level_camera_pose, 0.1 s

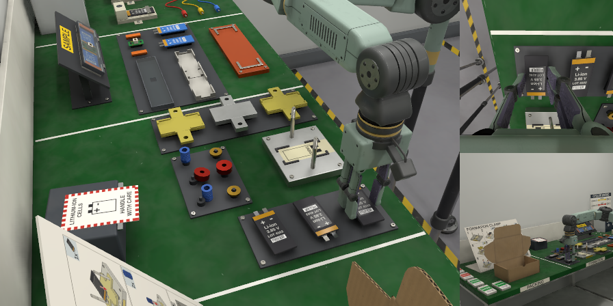R 201 561 532, 0 100 0, -95 0 -30, 39. Base. Camera 589, -2 65 76, 100 3 0
R550640383500600500405500470039 B500500500

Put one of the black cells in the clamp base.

R550638383500600500405500470033
